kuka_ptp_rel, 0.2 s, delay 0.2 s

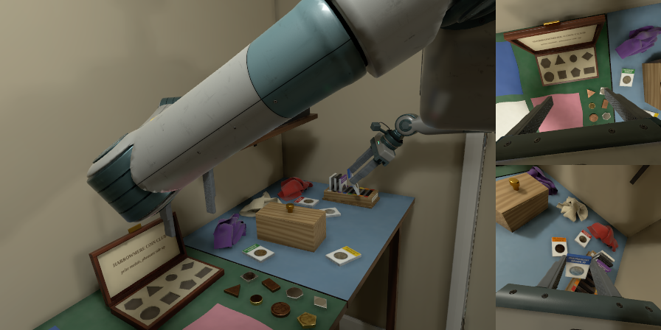R joints -28 45 15 106 55 -41 -35, 467 -545 138, 67 10 -73, 42 -86 27, 59. L joints 55 24 -65 91 58 -98 57, 614 122 217, 0 0 -100, 0 -100 0, 128. Torso joints 931. Base. Camera 8 659 589, 59 -75 -30, -80 -60 -8

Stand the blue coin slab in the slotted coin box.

R: PTP_REL {A1 0.07, A2 -1.09, A3 0.83, A4 -3.54, A5 8.16, A6 5.42, A7 -3.80}
R: GRIP(53.4)
